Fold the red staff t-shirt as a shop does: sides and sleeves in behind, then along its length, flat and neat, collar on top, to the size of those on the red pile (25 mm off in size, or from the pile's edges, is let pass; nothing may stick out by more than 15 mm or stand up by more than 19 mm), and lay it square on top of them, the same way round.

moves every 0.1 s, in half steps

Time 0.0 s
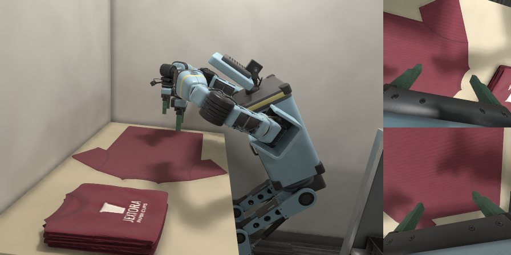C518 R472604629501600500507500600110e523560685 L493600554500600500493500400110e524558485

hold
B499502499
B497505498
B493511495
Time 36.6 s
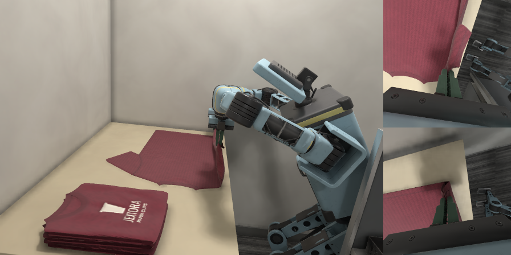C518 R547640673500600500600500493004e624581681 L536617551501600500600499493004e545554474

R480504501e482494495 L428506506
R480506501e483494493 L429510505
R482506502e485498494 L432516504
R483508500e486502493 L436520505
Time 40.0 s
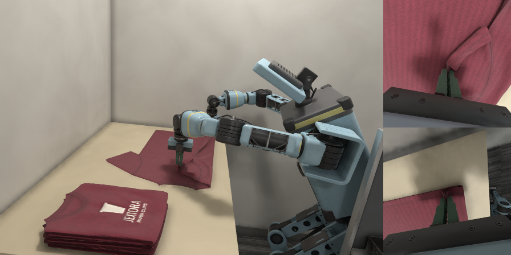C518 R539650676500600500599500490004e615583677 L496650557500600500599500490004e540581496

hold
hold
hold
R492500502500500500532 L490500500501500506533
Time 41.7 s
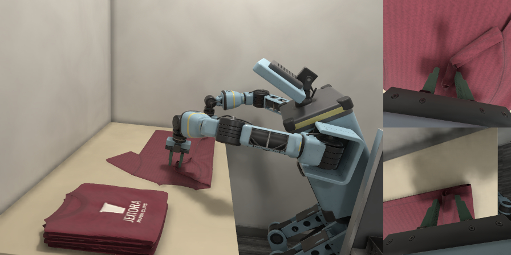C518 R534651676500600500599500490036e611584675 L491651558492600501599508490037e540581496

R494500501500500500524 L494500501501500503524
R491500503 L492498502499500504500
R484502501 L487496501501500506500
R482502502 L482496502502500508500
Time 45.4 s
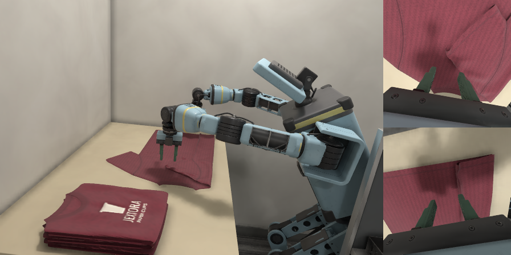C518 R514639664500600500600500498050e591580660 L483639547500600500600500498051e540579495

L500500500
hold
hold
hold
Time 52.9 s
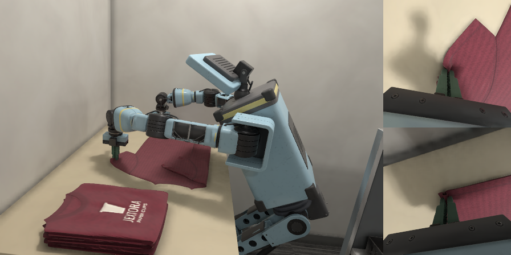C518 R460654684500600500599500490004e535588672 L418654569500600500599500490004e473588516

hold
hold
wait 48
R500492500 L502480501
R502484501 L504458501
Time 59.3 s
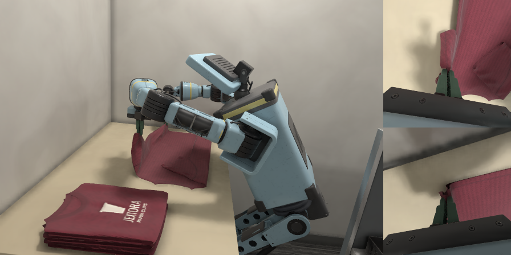C518 R469641683500600500599500490004e545581679 L449617566499600500599501490004e473562494

R524492497 L582482491
R526494498 L583486492
R526496498 L585494493
R526500498 L583502492e507482486
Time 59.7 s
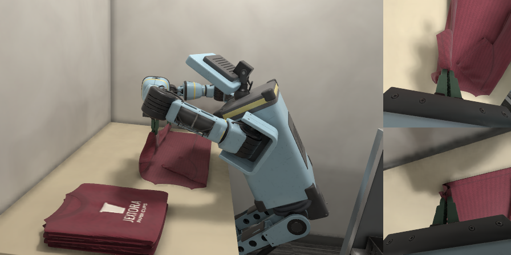C518 R474640682500600500599500490004e551580683 L464615564499600500599501490004e475558488

R526502498 L582512491e506484487
R526504498 L581516492
R524506497 L578524493
R524508497 L573530492
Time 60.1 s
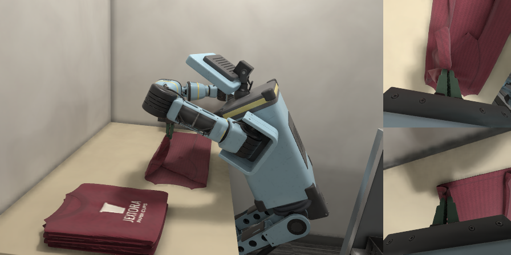C518 R480641682500600500599500490004e556581685 L484619562499600500599501490004e475556486

R521510498 L568536493
R518512498 L564542495
R517516500 L557550495e498506518
R516516499e511498505 L549554495
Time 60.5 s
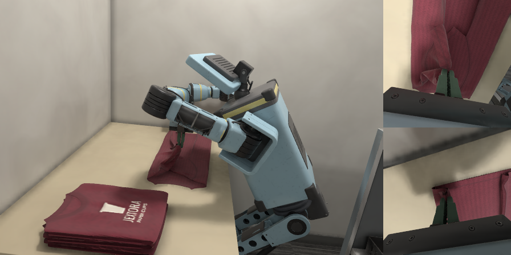C518 R484644681500600500599500490004e560582687 L497629561500600500599500490004e475557489

R513516499 L542554495
R510514500 L534556497
R508518498 L526554498
R506516499 L518550498
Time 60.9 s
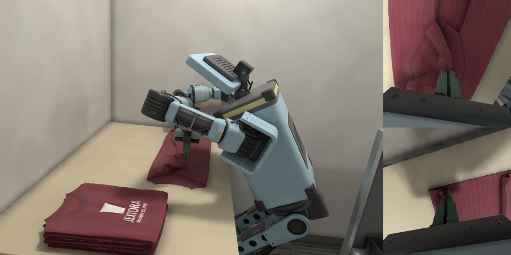C518 R486648681500600500599500490004e562582688 L504640560500600500599500490004e473561493

R503514499 L511544498
R502512501 L506538499
R500510500 L503530499
R500506500 L503524499
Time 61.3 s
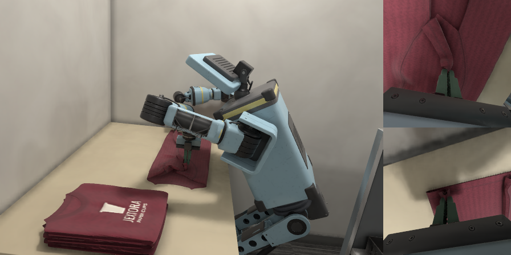C518 R486650681500600500599500490004e562583688 L505648560500600500599500490004e472566495

R500504500
L500504500
hold
hold
R508502498499500497532 L508500498499500497533
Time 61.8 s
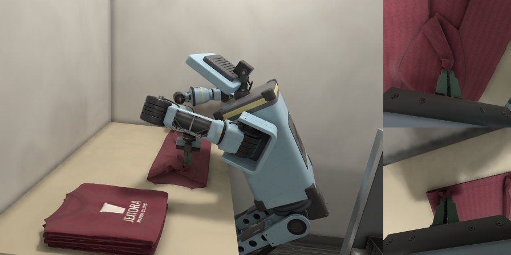C518 R487650681500600500599500490004e562583688 L505649560500600500599500490004e472567496

R518502498499500494500 L518502498499500494500e501498506
R523502499500500493500 L523502499500500493500
R520502499500500493500 L520502499500500493500
R513502499 L511500498
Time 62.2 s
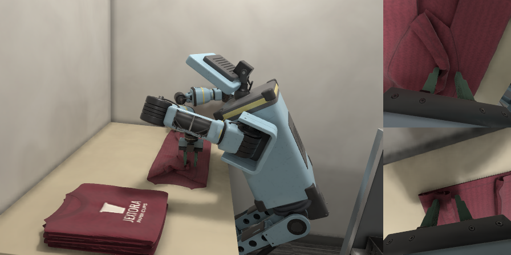C518 R491651681505600500599495490036e564583689 L509650560505600500599495490037e472568496

hold
hold
hold
R501500498500500500524 L503500499498500499524
R504498498499500497500 L506500499499500497500
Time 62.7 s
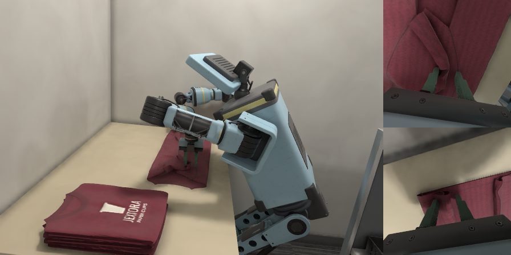C518 R491651681505600500599495490046e564583689 L510649560505600500599495490037e472568497

R508498498499500494500 L508500498499500494500
R510498500500500493500 L510498500500500493500
R513498499500500493500 L513498499500500493500
R513498499500500493500 L516498499500500493500
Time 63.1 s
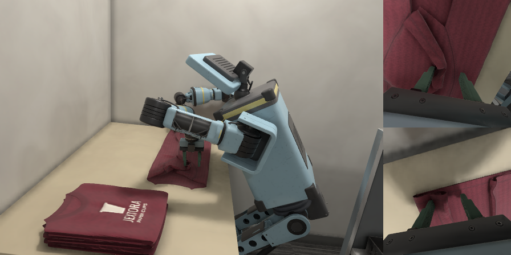C518 R493650680510600500599490490060e564583689 L512649559510600499599490490061e471569496

R514498497498500492500 L514498497498500492500
R514498497498500492500 L513498499498500492500
R513498499498500492500 L513498499498500492500
R513498499500500493500 L513498499501500491500
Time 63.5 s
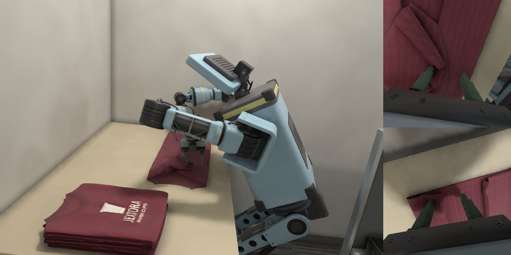C518 R496650680516599499598484490060e563583689 L515649559516599498598484490061e471570496

R511498498500500493500 L511498498501500491500
R511498498500500490500 L511498498498500492500
R510498500500500490500 L510498500498500492500
R510498500498500492500 L510498500498500492500
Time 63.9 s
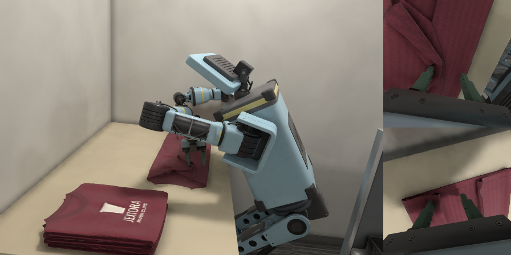C518 R499650680522597499597478490060e562583688 L517648559522598498597478490061e471572494

R510498500500500493500 L510498500500500493500
R510498500500500493500 L511498498500500493500
R513498499498500492500 L513498499500500490500
R513498499498500492500 L513500499498500492500
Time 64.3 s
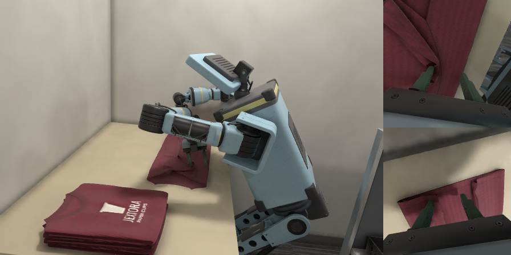C518 R501649680528596498596472490060e562583688 L520648559528596498595472490061e470574494

R516500499500500493500 L516500499500500493500
R518500498500500493500 L519498496
R523498499500500493500 L522498496501500496500
R524498497498500492500 L523498499499500494500e500498507
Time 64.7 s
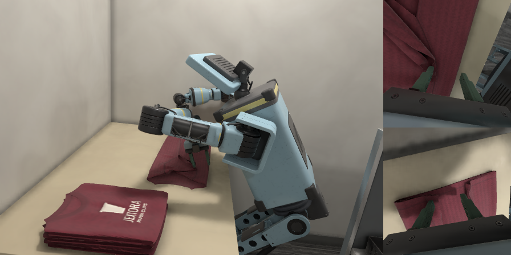C518 R505649679533594498594467490060e562583688 L523647558532595498594468490061e470575494

R527498496498500492500 L526500498499500494500
R528498498500500493500 L527500496499500494500
R527498496500500493500 L527498496499500494500
R524498497500500493500e512494503 L526498498501500496500
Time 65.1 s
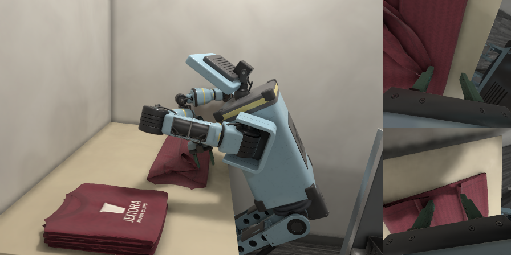C518 R511648679538592498592462490060e565583689 L529647557536593497593464490061e470576496

R520500499e508496503 L521500498499500497500
R514500497499500497500e506494502 L516500499499500497500
Re500498500
R501498498
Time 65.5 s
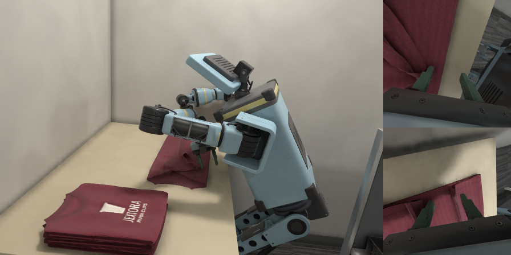C518 R514648678540592497591460490060e566582690 L532647557537593497592463490061e470576497

hold
L500500500
hold
hold
R499494502 L497492501502496501500
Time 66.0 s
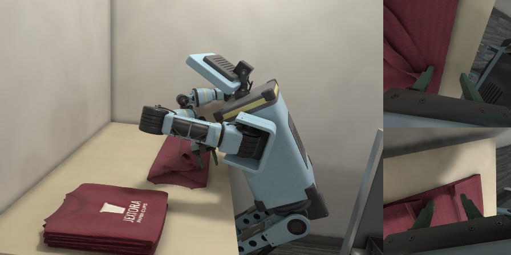C518 R514648678540591497591460490060e567582690 L532647557537593498592463491061e470576497

R499486502 L495484504501490503500
R496478502 L490478508501484503500
R493476503 L486476510502480504500
R487480501 L477482516501476503500
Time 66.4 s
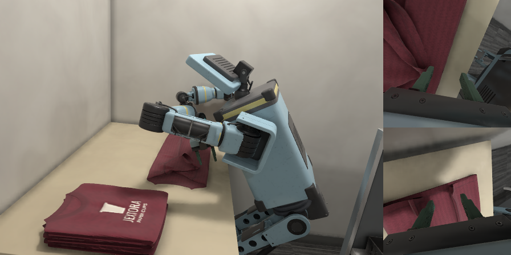C518 R513644679540591497591460490060e566581689 L530643559535594502594465500061e471573494

R482488502 L471492521500474500500
R472494505 L462498527501472498500
R467496506 L457498531501472498500
R462498506 L452498535499472497500e501496496
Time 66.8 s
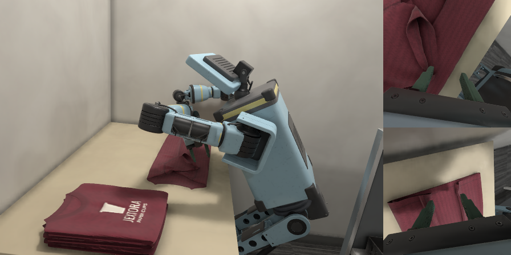C518 R506642680540591497591460490060e561580688 L521641565535593510591464521061e470573492

R461498507 L451498537498472499500
R464498507 L449498535500472500500
R471500504 L450498534501472498500
R479506502 L454498529501470498500
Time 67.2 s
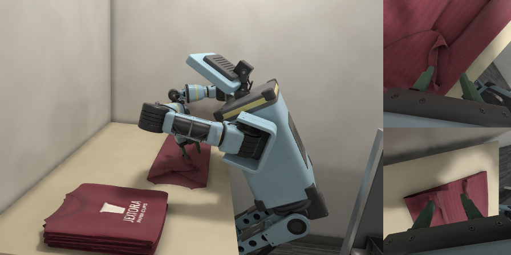C518 R499642681540591497591459490060e554580684 L511641573533593517584463540061e471572491

R487514501500500500500 L461500522501472498500
R492524502 L469508513500478500500
R494530501 L478520504500486500500
R497528501 L485530497
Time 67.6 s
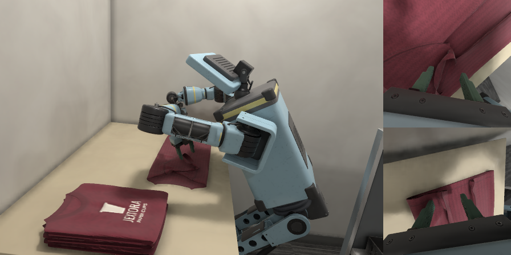C518 R498647681541591497591459490060e551582683 L505644575531593522577463552061e470573490

R498520499 L492534494500498500500
R500510500 L498522496
hold
hold
R500500500
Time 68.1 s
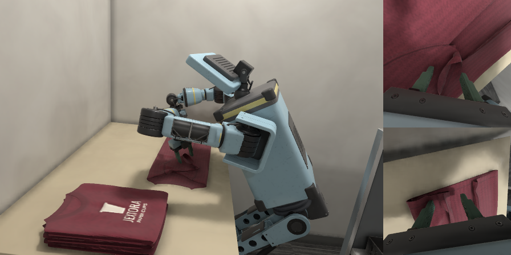C518 R497649681540591497591459490060e551584683 L504648574531593522577463552061e470576490

L500500500
R504498501 L505500503
R510498500 L510502507
R516498499 L515500510
R517500497 L518500512
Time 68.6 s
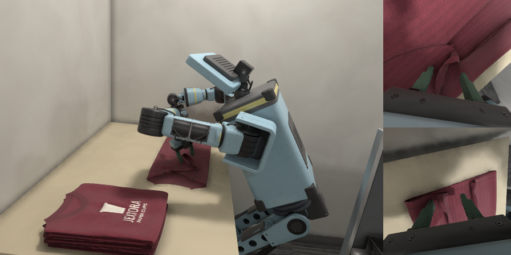C518 R499649681540591497591459490060e553583684 L506648575530593522577463552061e470576492

R517500500 L519500515
R517500500 L519500515e501490523
R518500498e519494508 L519500515
R520500499 L520500514
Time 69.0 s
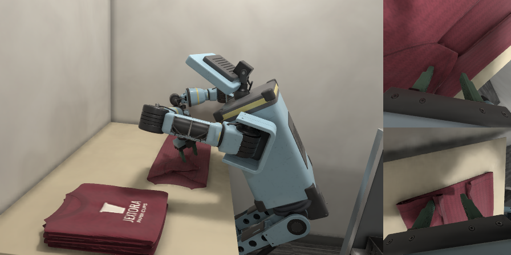C518 R503649680540591497591460491060e557583686 L509648578530593522577463552061e470575496

R518500498 L520500514
R518502498 L520500514
R517502500 L519500515
R517502500 L519500515
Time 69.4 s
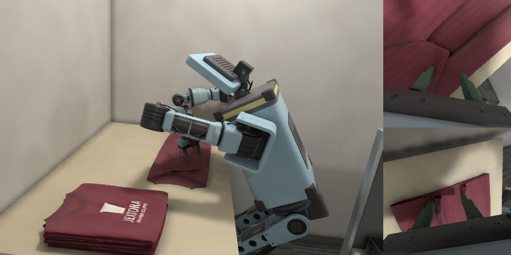C518 R507649680540591497591460491060e560583687 L514648581530593522577463552061e471574501

R520502499 L519500515
R518502498 L520500514
R518502498 L520500514
R518502498 L520500514
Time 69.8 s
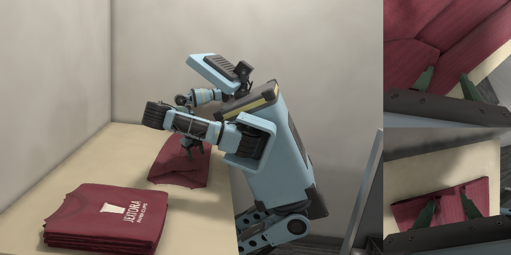C518 R510649680540591497591460490060e564583689 L518648584530593522577463552061e472574505

R519500501 L519500515
R517500500 L517500514
R512502501 L512500508
hold
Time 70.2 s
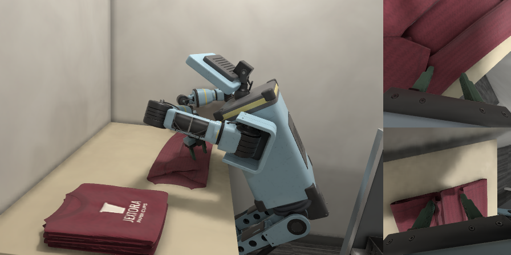C518 R514649680540591497591460491060e567583690 L522648587530593522577463552061e472574509

hold
hold
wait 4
R497502501 L500490500
R492502502 L499478497
